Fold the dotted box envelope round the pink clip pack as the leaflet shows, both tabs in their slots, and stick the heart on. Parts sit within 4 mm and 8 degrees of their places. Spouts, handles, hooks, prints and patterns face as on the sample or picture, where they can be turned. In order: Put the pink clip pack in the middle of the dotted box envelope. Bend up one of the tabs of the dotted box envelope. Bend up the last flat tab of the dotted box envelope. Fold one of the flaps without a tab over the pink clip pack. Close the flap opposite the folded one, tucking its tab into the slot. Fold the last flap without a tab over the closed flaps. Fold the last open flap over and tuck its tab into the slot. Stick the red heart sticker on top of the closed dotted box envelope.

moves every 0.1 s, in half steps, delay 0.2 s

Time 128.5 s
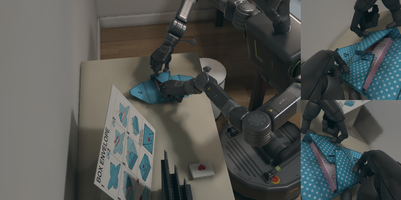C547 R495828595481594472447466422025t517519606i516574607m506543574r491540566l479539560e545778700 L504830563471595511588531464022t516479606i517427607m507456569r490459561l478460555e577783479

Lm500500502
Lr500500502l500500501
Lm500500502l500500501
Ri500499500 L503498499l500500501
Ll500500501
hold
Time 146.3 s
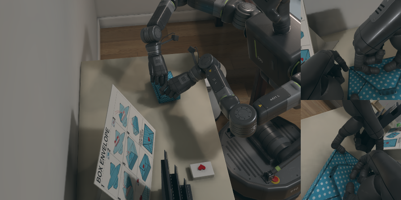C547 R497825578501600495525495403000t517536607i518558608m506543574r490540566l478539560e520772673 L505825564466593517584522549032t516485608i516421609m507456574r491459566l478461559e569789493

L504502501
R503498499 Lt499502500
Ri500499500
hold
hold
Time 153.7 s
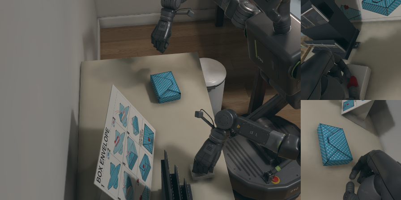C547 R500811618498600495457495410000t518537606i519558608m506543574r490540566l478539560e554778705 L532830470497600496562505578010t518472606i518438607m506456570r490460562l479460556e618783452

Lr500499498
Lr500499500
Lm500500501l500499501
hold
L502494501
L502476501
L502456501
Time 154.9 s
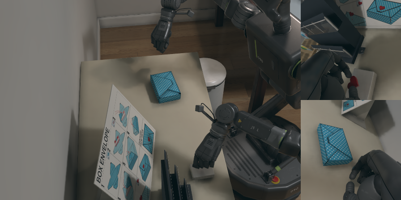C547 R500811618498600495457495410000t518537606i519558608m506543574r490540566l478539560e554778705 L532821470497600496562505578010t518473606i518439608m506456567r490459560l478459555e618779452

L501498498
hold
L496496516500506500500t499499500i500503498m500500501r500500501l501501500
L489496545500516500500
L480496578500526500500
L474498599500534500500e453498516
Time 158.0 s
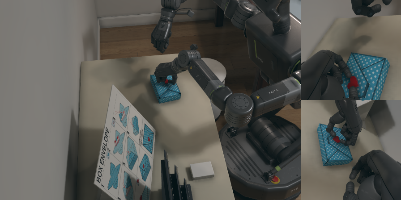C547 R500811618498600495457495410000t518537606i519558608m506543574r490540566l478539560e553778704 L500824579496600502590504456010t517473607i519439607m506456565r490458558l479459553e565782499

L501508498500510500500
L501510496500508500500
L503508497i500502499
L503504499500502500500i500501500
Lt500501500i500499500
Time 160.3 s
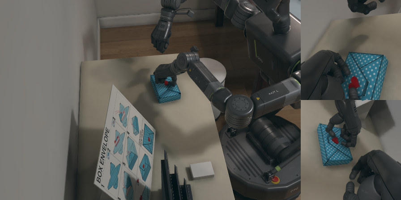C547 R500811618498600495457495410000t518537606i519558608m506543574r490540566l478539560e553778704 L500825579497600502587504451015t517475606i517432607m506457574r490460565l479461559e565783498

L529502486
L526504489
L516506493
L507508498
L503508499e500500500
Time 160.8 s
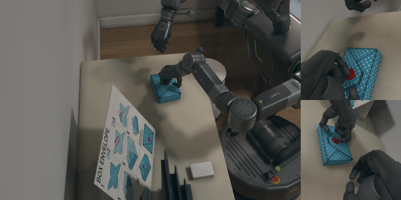C547 R500811618498600495457495410000t518537606i519558608m506543574r490540566l478539560e553778704 L506825576496600502587504451015t517475606i517432607m506457574r490460566l479461560e567783494

L501506498e500498500
L503504499
Li499499501
Li499499502
hold
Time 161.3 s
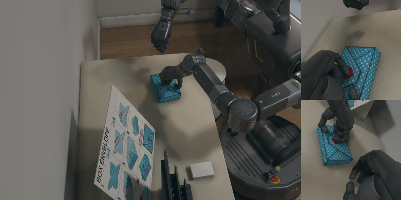C547 R500811618498600495457495410000t518537606i519558608m506543574r490540566l478539560e553778704 L506826576496600502587504451015t517475606i518432607m506457574r490460566l479461560e568783493

Li499498502
hold
Rt500497500i500503500 L503500499i499498502
Rt500491501i499508500 L503486499
Rt499487500i498513499 L503472499
Rt499486500i498514499 L503456497
L509450493t500503500i500498499
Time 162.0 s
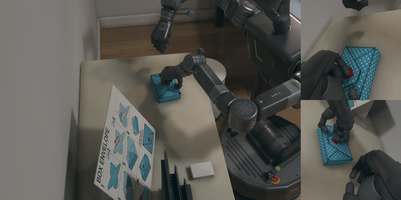C547 R500811618498600495457495410003t518534607i518561608m506544574r490540566l478539560e553778704 L506826576496600502587504451016t517475606i517431608m506457574r490460566l479461560e568783493

Rt499495500 L520448476t499508501i499493499
L533450459t499508501i499493499
L542452448
L545454445t500502500e536474447
L541460450
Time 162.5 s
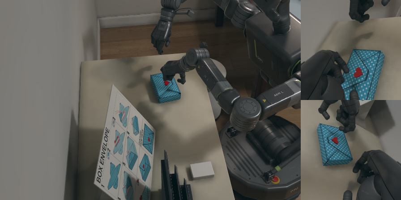C547 R500811618498600495457495410024t516520607i516575607m506544574r490540566l478539560e553778704 L509814572496600502587504451025t516481607i516425608m506457574r490460566l479461560e570778489

L533468459
L520482478
hold
hold
hold
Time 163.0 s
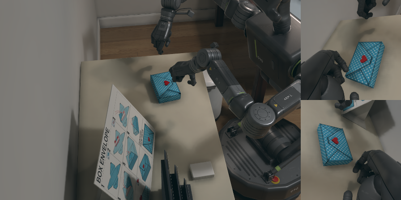C547 R500811617498600495457495410024t516520607i516575607m506544574r490540566l478539560e554778704 L518806561496600502587504451028t516483607i516423608m506457574r490460566l479461560e577773479

hold
hold
hold
hold
hold
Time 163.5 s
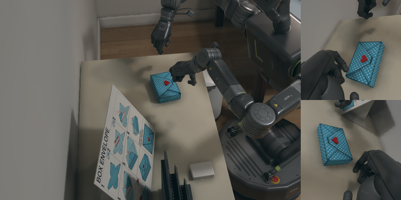C547 R500811618498600495457495410024t516520607i516575607m506544574r490540566l478539560e554778704 L518806561496600502587504451028t516483607i516423608m506457574r490460566l479461560e577773479

hold
hold
hold
hold
hold
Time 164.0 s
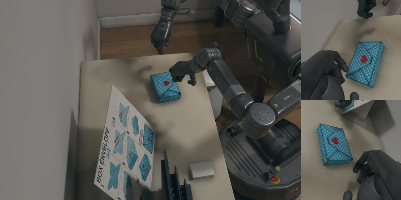C547 R500811618498600495457495410024t516520607i516575607m506544574r490540566l478539560e554778704 L518806561497600502587504451028t516483607i516423608m506457574r490460566l479461560e577773479

done
